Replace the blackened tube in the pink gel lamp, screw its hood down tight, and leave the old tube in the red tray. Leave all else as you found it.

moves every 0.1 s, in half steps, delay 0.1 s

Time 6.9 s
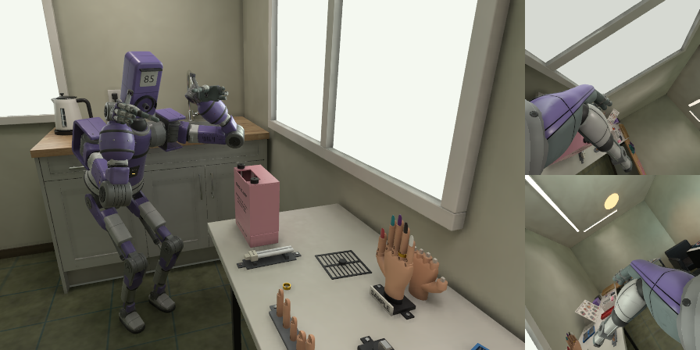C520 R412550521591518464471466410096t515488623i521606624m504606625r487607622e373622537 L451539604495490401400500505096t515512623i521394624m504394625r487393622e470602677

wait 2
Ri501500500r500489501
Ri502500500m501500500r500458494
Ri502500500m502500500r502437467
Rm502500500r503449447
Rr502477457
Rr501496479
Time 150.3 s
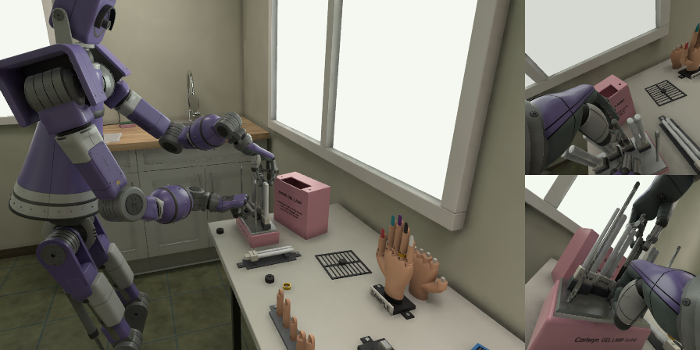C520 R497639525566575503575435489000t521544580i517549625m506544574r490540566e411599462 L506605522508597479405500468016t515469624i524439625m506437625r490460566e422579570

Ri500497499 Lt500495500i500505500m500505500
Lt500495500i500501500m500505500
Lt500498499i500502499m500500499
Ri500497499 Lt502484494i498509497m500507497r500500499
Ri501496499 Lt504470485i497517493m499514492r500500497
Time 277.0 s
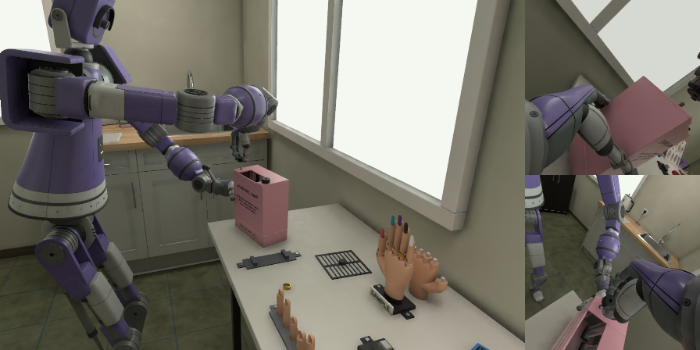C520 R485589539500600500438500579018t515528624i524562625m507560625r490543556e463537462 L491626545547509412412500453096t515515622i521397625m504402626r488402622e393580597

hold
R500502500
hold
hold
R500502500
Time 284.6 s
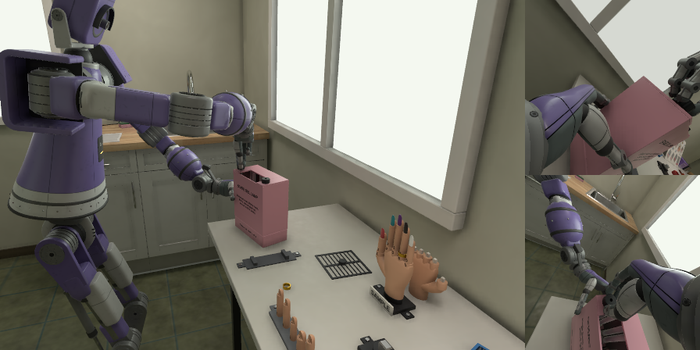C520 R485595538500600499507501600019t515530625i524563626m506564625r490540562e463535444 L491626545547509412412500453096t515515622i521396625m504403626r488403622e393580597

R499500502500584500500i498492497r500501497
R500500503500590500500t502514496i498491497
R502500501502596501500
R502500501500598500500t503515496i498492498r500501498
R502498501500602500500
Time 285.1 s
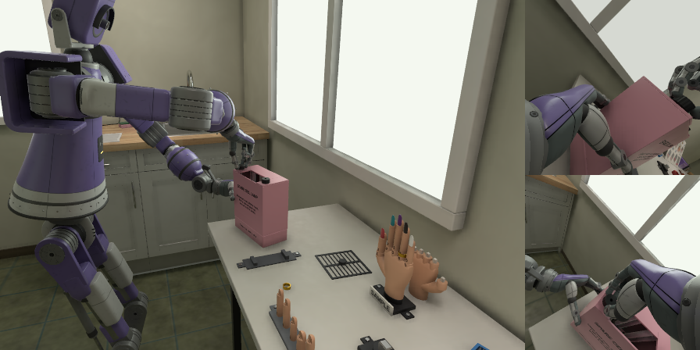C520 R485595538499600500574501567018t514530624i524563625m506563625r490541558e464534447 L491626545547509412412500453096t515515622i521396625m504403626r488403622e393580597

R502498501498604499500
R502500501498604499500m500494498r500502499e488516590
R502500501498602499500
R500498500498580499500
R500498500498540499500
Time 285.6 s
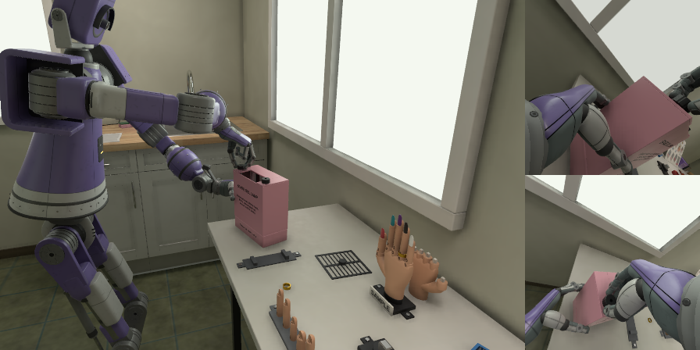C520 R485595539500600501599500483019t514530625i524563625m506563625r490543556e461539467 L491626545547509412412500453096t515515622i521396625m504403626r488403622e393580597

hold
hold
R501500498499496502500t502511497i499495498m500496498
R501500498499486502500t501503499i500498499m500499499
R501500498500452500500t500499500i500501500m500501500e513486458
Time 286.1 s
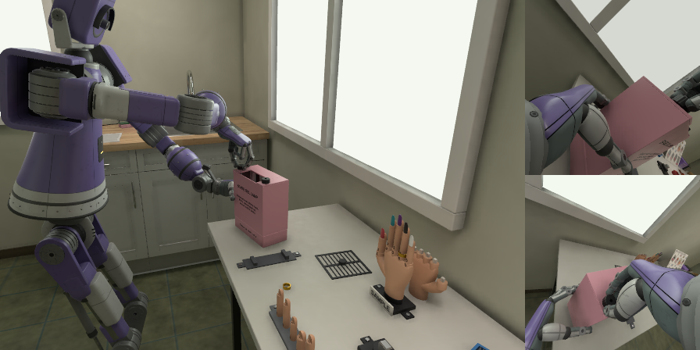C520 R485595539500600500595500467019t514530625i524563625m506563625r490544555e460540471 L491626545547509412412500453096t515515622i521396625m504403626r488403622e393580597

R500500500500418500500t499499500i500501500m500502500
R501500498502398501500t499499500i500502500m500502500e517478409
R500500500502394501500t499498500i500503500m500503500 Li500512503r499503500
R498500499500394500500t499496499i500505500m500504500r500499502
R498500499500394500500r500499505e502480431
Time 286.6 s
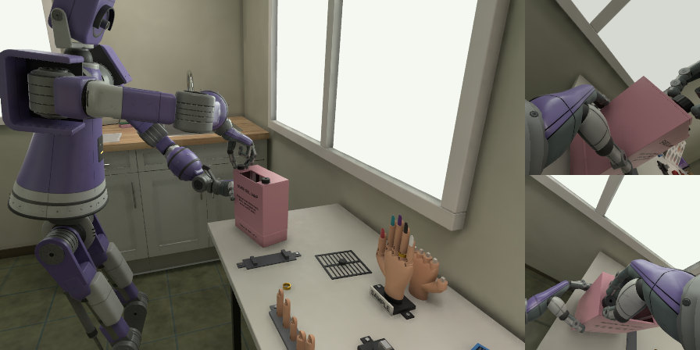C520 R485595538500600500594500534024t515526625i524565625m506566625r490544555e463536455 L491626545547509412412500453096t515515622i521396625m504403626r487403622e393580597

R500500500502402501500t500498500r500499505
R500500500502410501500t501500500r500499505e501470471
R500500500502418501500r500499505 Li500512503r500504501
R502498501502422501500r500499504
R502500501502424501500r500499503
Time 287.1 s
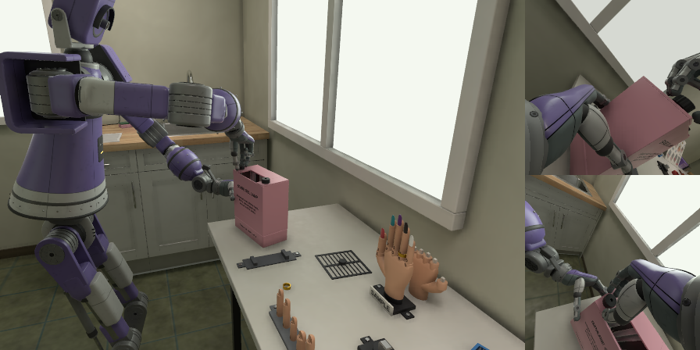C520 R485595538501600499537500593031t515524624i524569625m506569625r490542562e464530444 L491626545547509412412500453096t515515622i521396625m504403626r487403622e393580597

R502500501502422501500r500499502
R500500500500416500500 Lr500503500
R500502500500408500500
R499500502500402500500
R499500502500414500500
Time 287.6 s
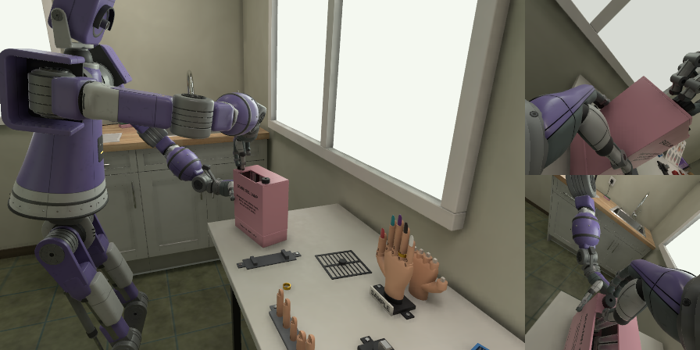C520 R485595538500600500466500594031t515524624i524569625m506569625r490540566e463538452 L491626545547509412412500453096t515515622i521396625m504403626r487403622e393580597

R499500502500450500500
R500500500500482500500
hold
hold
R500500500500500497500
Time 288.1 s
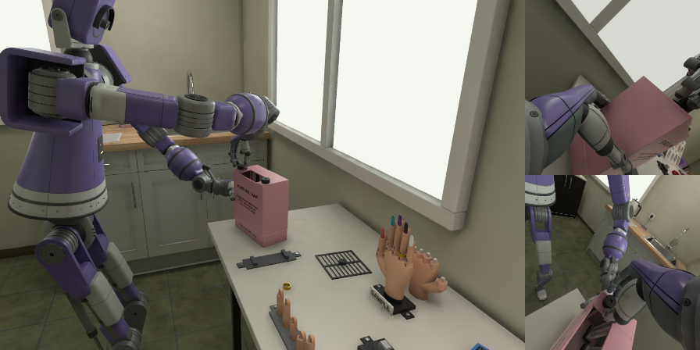C520 R485595538499600501432499573031t515524624i524569625m506569625r490540566e461540465 L491626545547509412412500453096t515515622i521397625m504403626r487403622e393580597

Rt500501500i500498500m500499500
R501500498500502500500t500504500i500495500m500496500
R501500498500504500500
R500500500500504500500t500504500i500495500m500495500
R500500500500504500500t500504500i500495500m500495500
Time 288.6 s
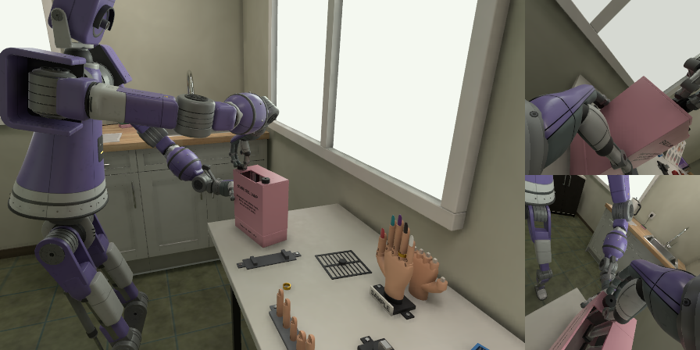C520 R485595538500600500433500574024t515527624i524565625m506566625r490540566e462540464 L491626545547509412412500453096t515515622i521397625m504403626r487403622e393580597

R500500500500506500500t500501500i500495500m500495500
R500500500500512500500t500502499i500499499m500499499
R503502500498540499500t501508498i499497498m500497498r500500498
R504502498498574499500t501514496i499495498m499495497r500500497e508490423
R501500498500592500500t502514496i499493498
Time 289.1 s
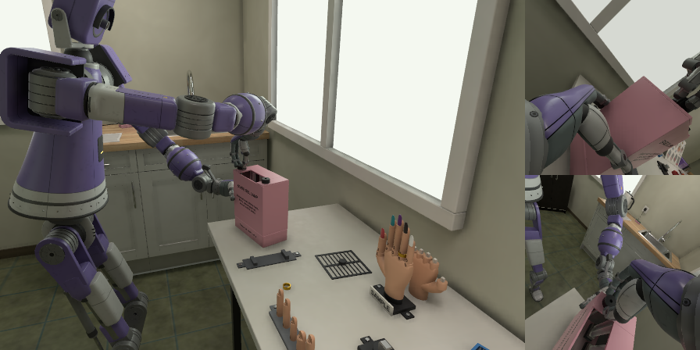C520 R485595539500600500444500583021t515528624i524563625m507564625r490540566e462540459 L491626545547509412412500453096t515515622i521397625m504403626r487403622e393580597

R501500498502592501500t501513497m499494498r500500497 Lt498477504r501504501
R500500500503586500500t501512497i498492498m500493498r500500497
R500500500503580500500
R500500500502578501500m500494498r500500497
R500500500499580502500 Li499511503r500503500
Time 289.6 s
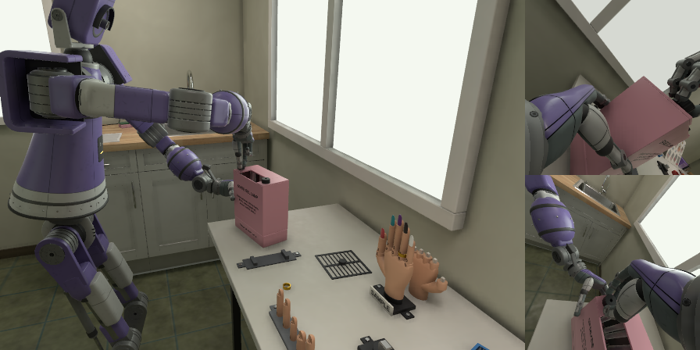C520 R485595538500600500518500598019t515530624i524563625m506563625r490540561e463533444 L491626545547509412412500453096t515515622i521397625m504403626r487403623e393580597

R500500500500586500500
R500500500500592500500r500501498
R502500501500598500500
R502500501500604500500
R502500501501604498500r500501499
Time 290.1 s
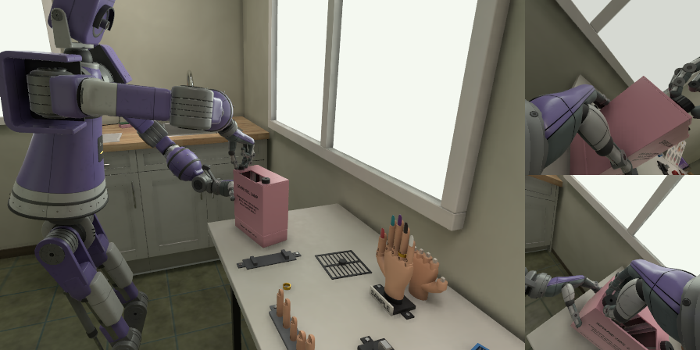C520 R485595538499600500582501557019t515530624i524563625m506563625r490541557e464533449 L491626544547509412412500453096t515515622i521397625m504402626r487402622e393580597

R500500500498604499500e490516588
R500500500498602499500
R500500500498586499500r500501499
R500500500500546500500
hold
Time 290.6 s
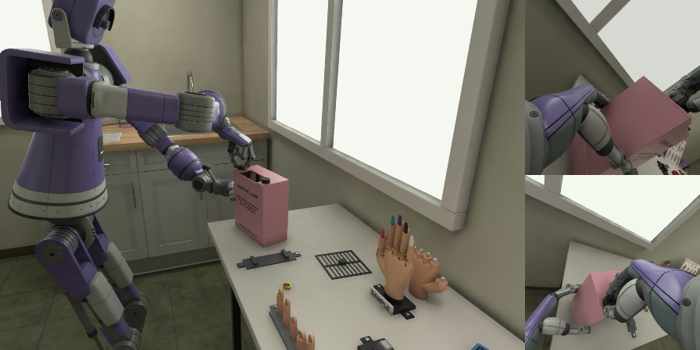C520 R485595539500600500596500473019t515529624i524563625m506563625r490542556e461539470 L491626544547509412412500453096t515515622i521397625m504402626r487402622e393580597

hold
R498500499498496499500t501510497i499494498m500495498
R500500500498486499500t500504499i500498499m500498499
R501500498500452500500t500499500i500501500m500501500e513484458
R501500498502418501500t500499500i500501500
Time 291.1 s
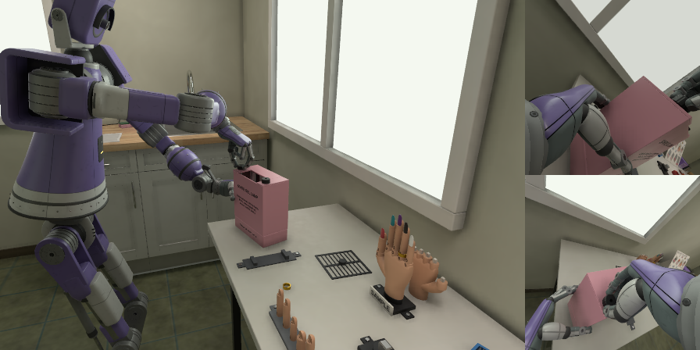C520 R485595539500600500595500470019t515529624i524563625m506563625r490543556e460539471 L491626545547509412412500453096t515515622i521397625m504402626r487402622e393580597

R501500498500398500500t500498500i500502500m500502500e517476409
R500502500499394502500t499498500i500503500m500503500
R500500500500396500500t499497500i500504500m500504500
R498500499502396501500i500504500m500504500r500499502e502482431
R498498499502402501500t500499500r500499505
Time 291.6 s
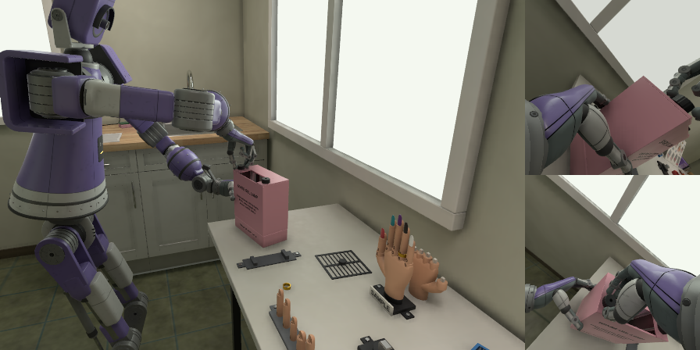C520 R485595538500600499586500551026t515526624i524567625m506567625r490543556e464535451 L491626545547509412412500453096t514515622i521397625m504402626r487402622e393580597

R500498500502410501500i500501500r500497506e501468474
R502498501502416501500r500498506 Lt499477504i500510503r500504501
R503496502502422501500r500499505
R503498502502424501500
R502500501502420501500r500500502e495558521
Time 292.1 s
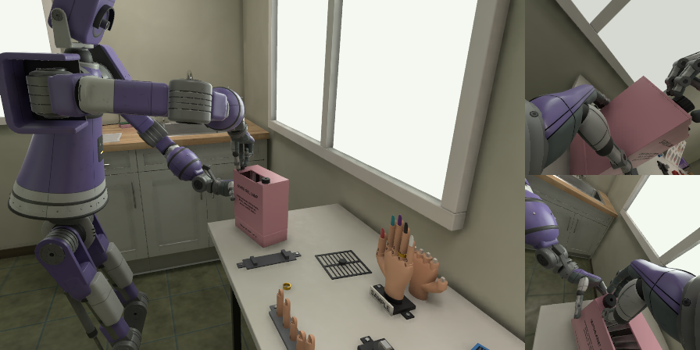C520 R485595538500600499524501597030t515525624i524569625m506569625r490540564e464529444 L491626545547509412412500453096t515515622i521397625m504402626r487402623e393580597

R500500500502414501500e492568539
R498502499500406500500r500500501
R500500500501400498500
R499500502501414498500
R499500502500452500500
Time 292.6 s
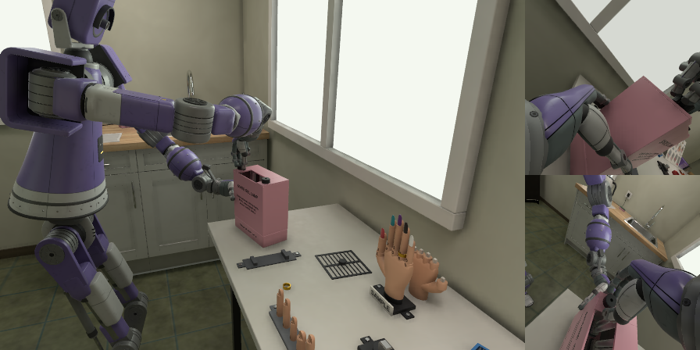C520 R485595538500600500449500586030t515525624i524569625m506569625r490540566e462541457 L491626545547509412412500453096t515515622i521396625m504402626r487402623e393580597

R500500500
hold
hold
hold
hold
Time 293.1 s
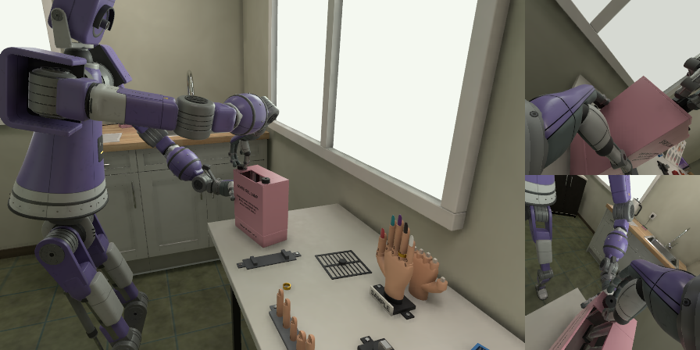C520 R485595538500600500432500573030t515525624i524569625m506569625r490540566e461541464 L491626545547509412412500453096t515515622i521396625m504402626r487402623e393580597

R503500500
hold
R502500501
hold
hold
R500500500500502500500t500502500i500498500m500498500
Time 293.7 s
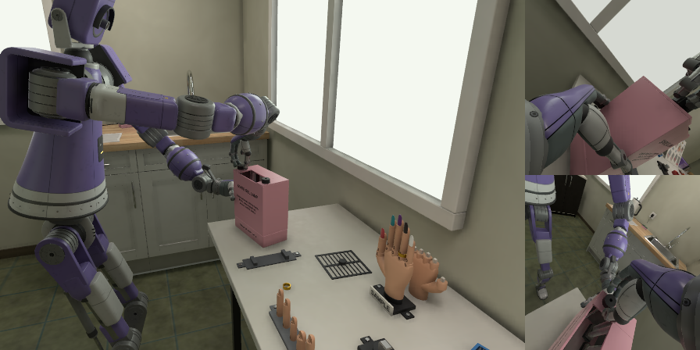C520 R485595538500600500432500573030t515525624i524569625m506569625r490540566e461541465 L491626545547509412412500453096t515515622i521396625m504402626r487402623e393580597

R500500500500504500500t500504500i500495500m500496500
R500502500500504500500t500504500m500496500
R500502500500504500500t500504500i500495500m500496500
R500500500500506500500t500504500i500497500m500496500
R500500500500516500500t500499500i499500500m500495500
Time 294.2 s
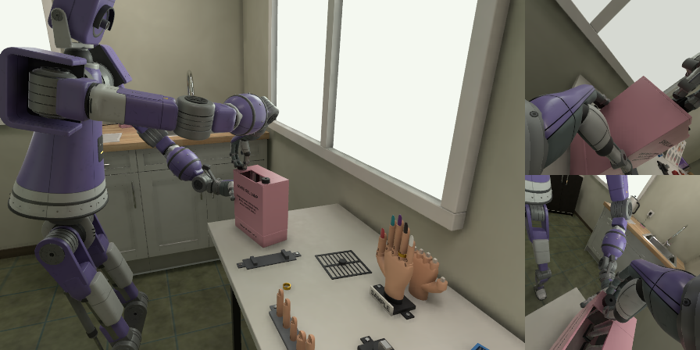C520 R485595539500600500434500575022t515528624i524565626m506565625r490540566e461541464 L491626545547509412412500453096t515515622i521396625m504402626r487402623e393580597

R500502500500548500500t500503499i499497499m500499499e507498444 Li500510503r501503500
R501502498500578500500t501509497i499495498m500497498r500500498
R501500498500592500500t502514496i499493498m500497498r500500497
R501498498501592498500t502514496i499493498m500495498
R500498500503588500500t502512497r500500497
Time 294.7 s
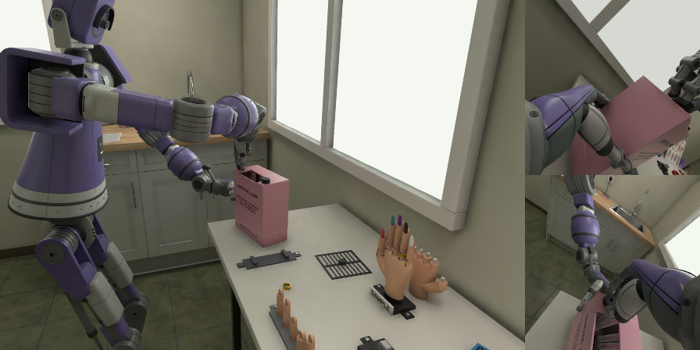C520 R485595538500600499484501599019t514530624i524564625m506564625r490540564e463540450 L491626544547509412412500453096t515514622i521396625m504402626r488402622e393580597

R500498500503584500500m500494498r500500497
R500498500502582501500
R499498502500586500500i499492498r500500497
R500498503500590500500
R502498501500596500500
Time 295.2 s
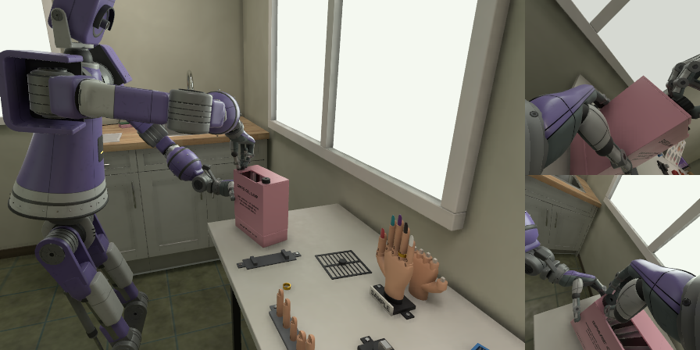C520 R485595538500600499555500583019t514530624i524564625m506564625r490540560e463534443 L491626544546509412412500453096t515514622i521396625m504402626r488402622e393580597

R502498501500602500500t503512497r500501498
R502498501500604500500
R502498501500604500500e493516583
R500498500498602499500t503513496i498494498r500501499 Lt500478504m500511501r500505501
R500498500498600499500
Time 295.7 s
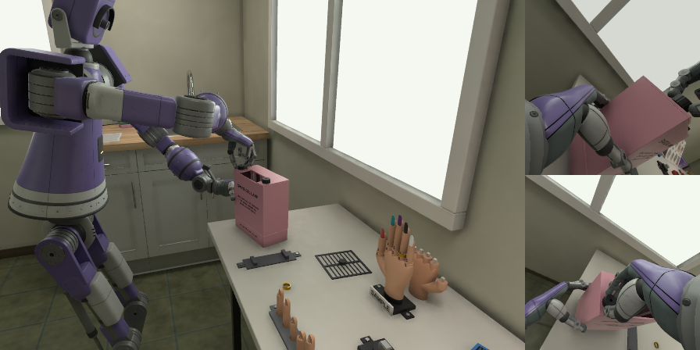C520 R485595538499600501600501509019t514529624i524563625m506563625r490541557e463539458 L491626545547509412412500453096t515514622i521396625m504401626r488402622e393580597

R500498500498566499500
R500498500498528499500m500496498r500501499
hold
R500498500500500500500
R500498500t503511497i499495498
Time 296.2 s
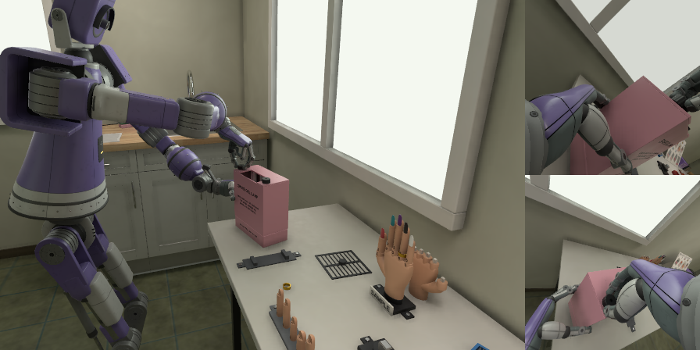C520 R485595539500600500596500471019t515530624i523563625m506563625r490543556e460542470 L491626545547509412412500453096t515514622i521396625m504401627r487402622e393580597

R500498500500496500500t501504499i500498499m500499499
R500500500500488500500t500499500i500501500m500501500e504490491
R501500498500458500500t500499500i500501500m500501500
R501500498500422500500t500498500i500502500m500502500
R501500498499400502500t500498500i500503500m500502500e516482411
R498500499499394502500t499497500i500503500m500503500
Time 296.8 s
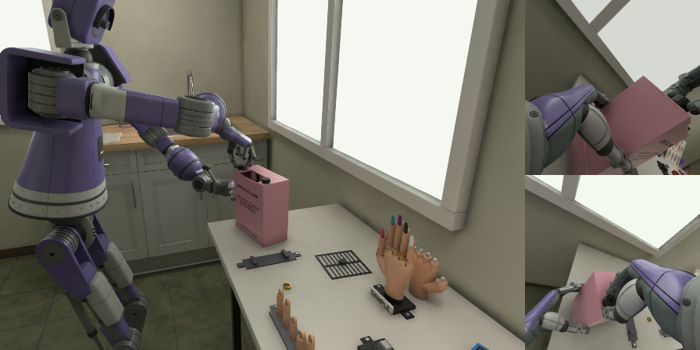C520 R485595539500600500600500500023t515527624i524565625m506564625r490543556e462540463 L491626545547509412412500453096t515514622i521396625m504401627r487402622e393580597

R498500499502394501500e507480420
R498500499502394501500t500499500i500502500m500502500r500499503
R500500500502402501500m500502500r500498506e502474452
R500500500502410501500r500497507
R502500501502418501500r500499506
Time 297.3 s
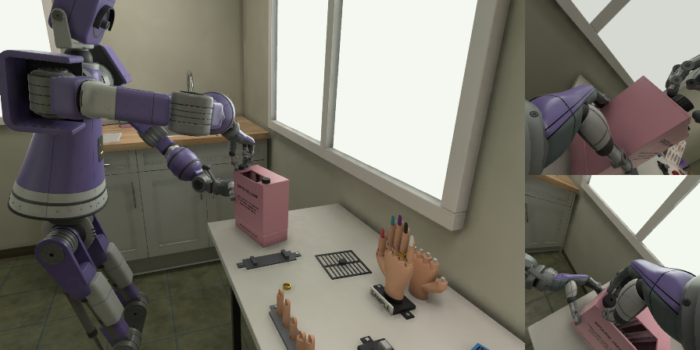C520 R485595538500600499561501579029t515524624i524569625m506568625r490542559e463535445 L491626545547509412412500453096t515514622i521396625m504402627r487402622e393580597

R502500501502420501500r500499504
R502498501502422501500r500500503
R500500500502416501500
R499500502500408500500
R499500502500404500500
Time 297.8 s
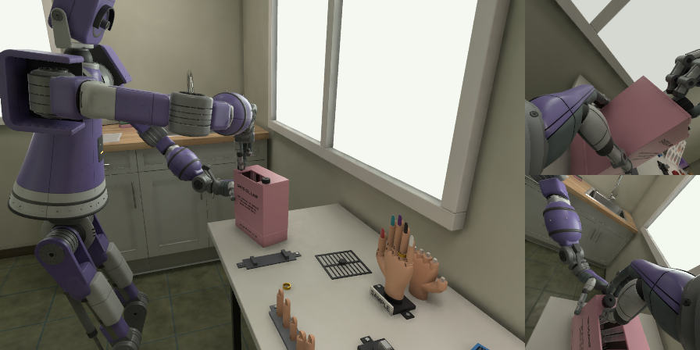C520 R485595538500600500493500600030t515524624i524569625m506569625r490540566e463537446 L491626545547509412412500453096t515514622i521396625m504402627r487402622e393580597

R499500502500398500500
R499500502502414501500
R499500502500450500500
hold
R500500497500498497500
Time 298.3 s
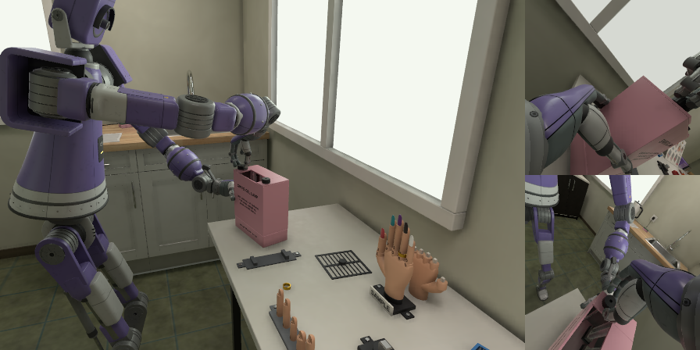C520 R485595539499600501429499570030t515524624i524569625m506569625r490540566e461541467 L491626545547509412412500453096t515514622i521396625m504402627r487402622e393580597

R501500498
hold
Rt500504500i500496500m500496500
R502500501500502500500
R502500501500504500500t500504500i500496500m500496500
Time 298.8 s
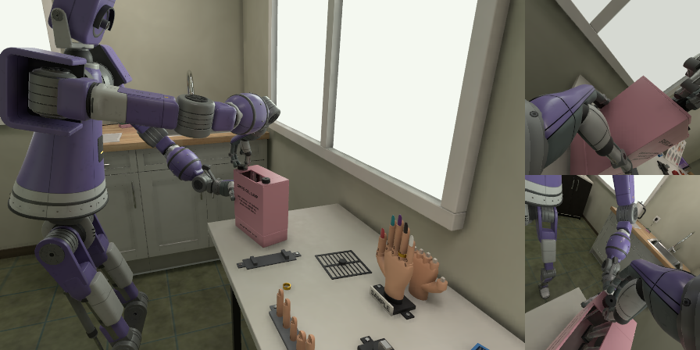C520 R485595539500600500428500570026t515526624i524567625m506567625r490540566e461540467 L491626545547509412412500453096t515514622i521396625m504402627r487402622e393580597

R500500500500506500500t500504500i500496500m500496500
R500500500500506500500t500499500i500496500m500496500
R500500500500508500500t500499500i500501500m500501500
R501500498500526500500t501506498i500499499m500499499r500500499
R501502498498562499500t501512497i499496498m500496498r500500497e510496426
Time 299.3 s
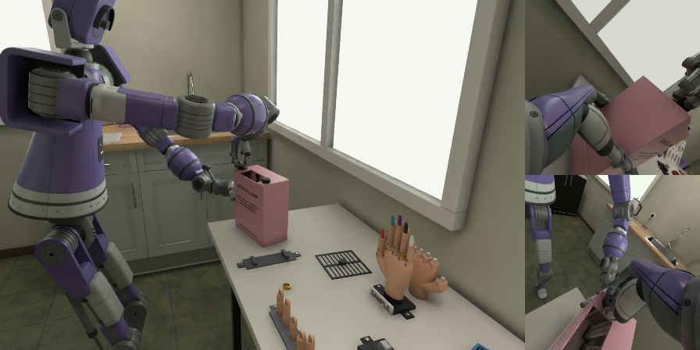C520 R485595539500600500433500574023t515527624i524564625m506564625r490540566e461541465 L491626545547509412412500453096t515514622i521396625m504402627r487402622e393580597

R501502498500588500500t501515496i499493498m500494498
R501500498502596501500t501512497r500500497
R500498500502592501500r500500497
R500500500500584500500t502511497m499494498
R500500500500582500500r500500497
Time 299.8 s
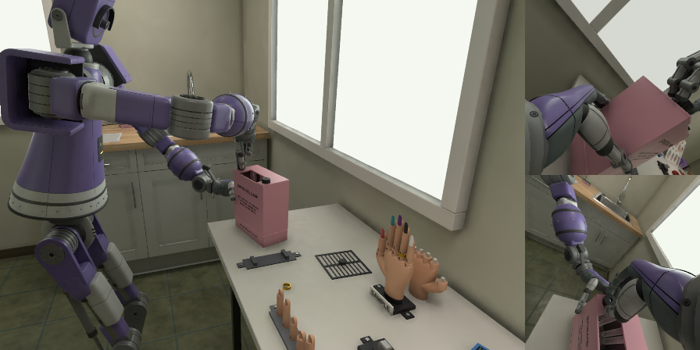C520 R485595538500600499502501600019t514530624i524564625m507563625r490540561e463538447 L491626545547509412412500453096t515514622i521396625m504402627r487402622e393580597

R500500500502582501500t502512497r500501497
R500500500502586501500
R500500500500588500500
R500500503500596500500r500501498
R500500503501602498500
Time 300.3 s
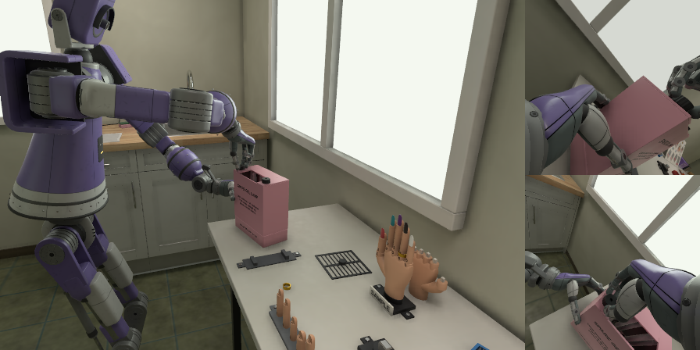C520 R485595538499600499569501572019t515530624i524564625m506563625r490541558e463534445 L491626544547509412412500453096t515514622i521396625m504402627r487402622e393580597

R502500501501606498500 Lt499478504m500511500r500504501
R502498501498604499500r500501499e492514587
R502500501498606499500
R502498501498596499500
R500498500500560500500
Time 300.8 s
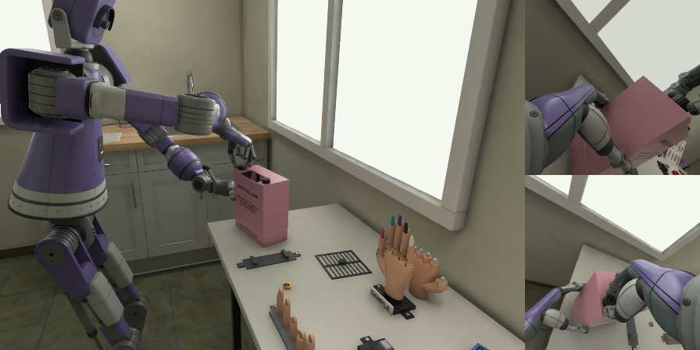C520 R485595539500600501599500489019t514530624i524563625m506563625r490543556e462539463 L491626545547509412412500453096t515514622i521396625m504402627r487402623e393580597

hold
R501500498499504502500
hold
hold
R502500501498496499500t502509498i499496499m500497499
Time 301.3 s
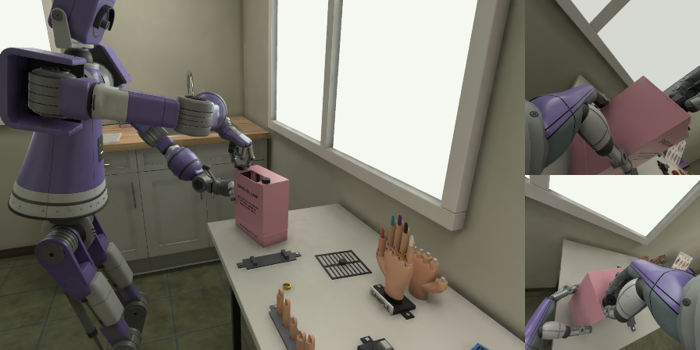C520 R485595539500600500596500471019t514530624i524563625m506563625r490543556e460541470 L491626545547509412412500453096t515514622i521396625m504402627r487402623e393580597

R502500501500486500500t501503500i500499500m500499500e505490489
R502500501500452500500t500499500i500501500m500501500
R501500498500418500500t500499500i500501500m500502500
R501500498500398500500t500499500i500503500m500502500e515480408
R500500497502394501500t499498500i500503500m500503500
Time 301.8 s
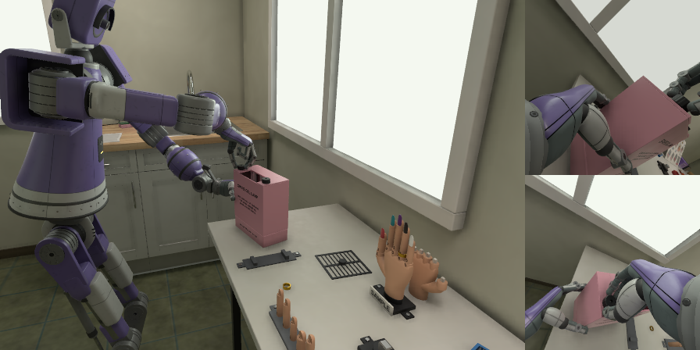C520 R485595539500600500599500510023t515527625i524564625m506564625r490543556e462539463 L491626545547509412412500453096t515514622i521396625m504402627r487402623e393580597

R498500499502392501500t499498499i500503500m500503500e506480419
R498502499500392500500t499498499
R500500500502404501500t500499500m500502500r500498504e501474457
R500500500502412501500i500501500r500499505
R502498501502420501500i500501500r500499505
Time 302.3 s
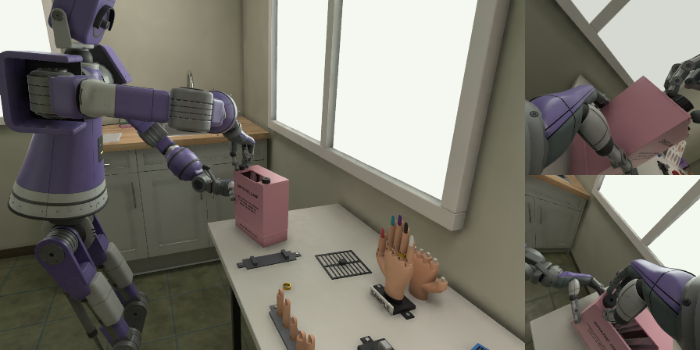C520 R485595538500600499554501584029t514524624i524568625m506568625r490542558e464533445 L491626545547509412412500453096t515514622i521396625m504402627r487402623e393580597

R502500501502422501500t501500500i500501500m501501500r500499506
R502498501502424501500r500499505
R500498500500418500500e495548528
R500500500500408500500r500500502
R500502500500400500500
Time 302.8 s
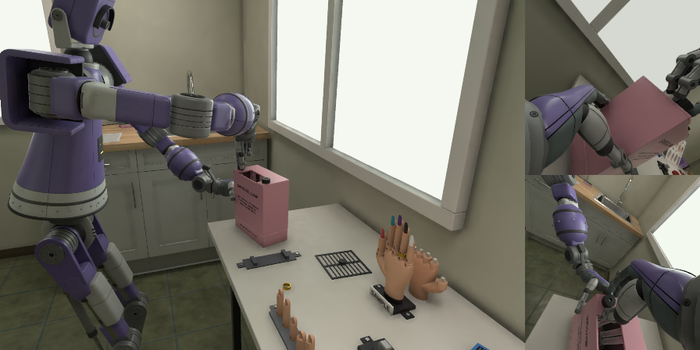C520 R485595538500600499485501599030t515524624i524569625m507569625r490541565e463537447 L491626545547509412412500453096t515514622i521396625m504402627r487402623e393580597

R499500502500396500500
R498498503502416501500
R499500502502458501500
hold
hold
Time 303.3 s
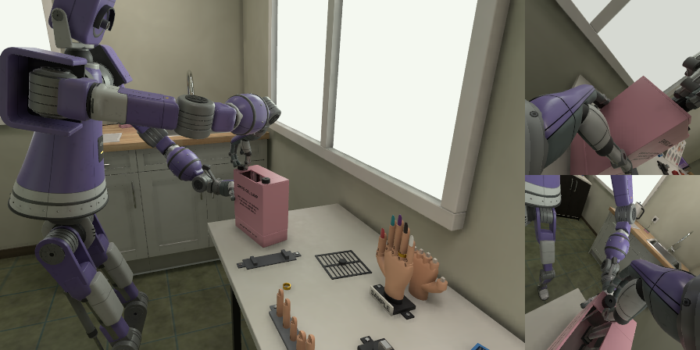C520 R485595539499600501428499570030t515524624i524569625m507569625r490540566e461541467 L491626545547509412412500453096t515514622i521396625m504402627r487402623e393580597

R500500500
Rt500505500i500496500m500496500
R500500500498502499500
R503500500498504499500i500496500m500496500
R503500500500506500500t500499500i500496500m500496500
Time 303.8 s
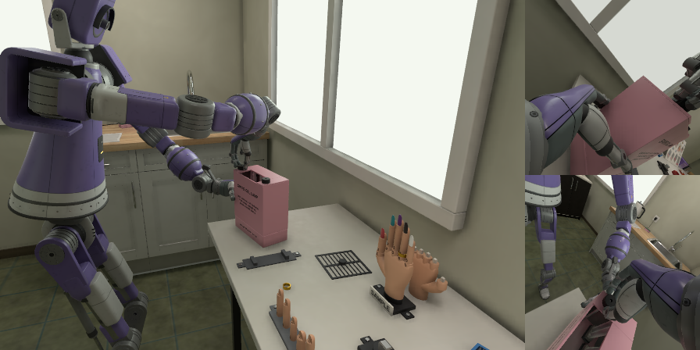C520 R485595539500600500429500570023t515528624i524565625m507566625r490540566e461541467 L491626545547509412412500453096t515514622i521396625m504402627r487402623e393580597

R500500500501506498500t500499500i500498500m500496500
R500502500501508498500t500501500i499500500m499500500
R501502498500530500500t501507499i499498499m499498499r500500499
R501502498500566500500t501511497i499496499m499496498r500500497
R501500498500590500500t501508498i500496499m500497499
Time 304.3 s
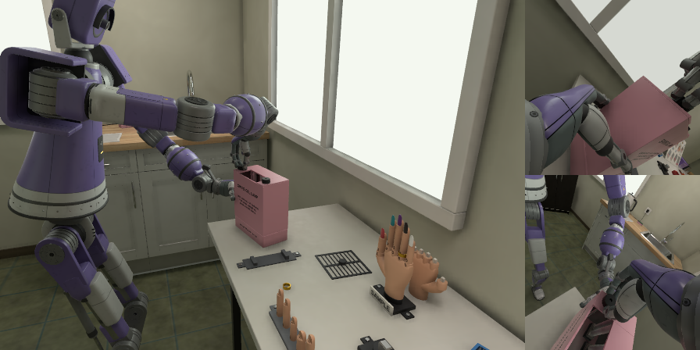C520 R485595539500600500442500581021t515529624i524565625m506564625r490540566e462542463 L491626545547509412412500453096t515514622i521396625m504402627r487402623e393580597

R500500500500594500500t501507498i499495499m500496499r500500497e505482416
R500498500500590500500t501509498i499494498m500495498r500500497
R499498502502586501500t502510497i499493498
R499500502502584501500t502512497i499493498m500495498r500500497e500482473
R498500499502584501500
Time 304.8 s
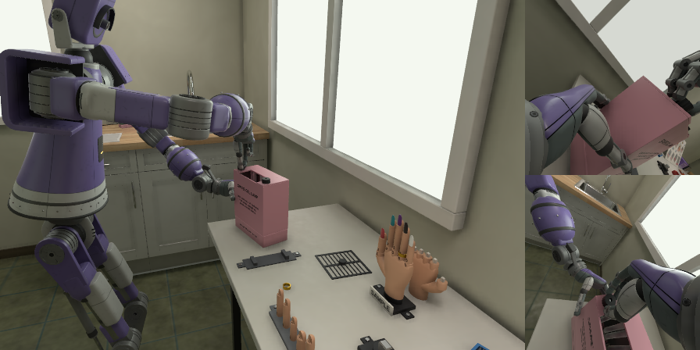C520 R485595538500600499518501598019t514530624i524564625m506563625r490541561e463537444 L491626545547509412412500453096t515514622i521396625m504402627r487402623e393580597

R500500500500588500500t502513496i499493498m500494498r500501497
R500500500500592500500r500501497
R500498503500598500500
R500498503500606500500
R500498503498606499500t503513497m500495498r500501499e495516580
